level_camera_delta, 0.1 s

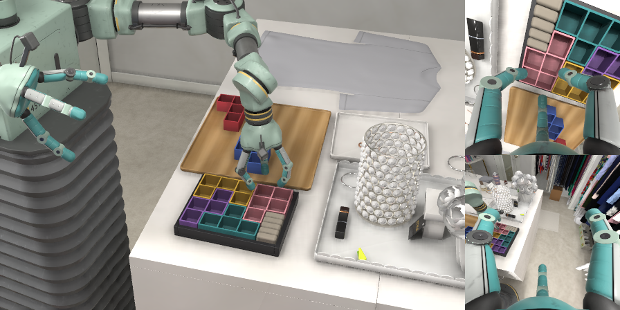R -252 619 947, 91 39 -12, -27 33 -90, 142, tips 0 -82 147, 71 41 147, -71 41 147. L 70 960 1210, 11 99 -11, -85 4 -52, 58, tips 0 38 146, 31 -18 147, -31 -18 147. Base. Camera 1059, 0 59 80, 100 1 0

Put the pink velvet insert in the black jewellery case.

R500499501 L484466512481500472530t500514500i513492500m487492500 B500500500
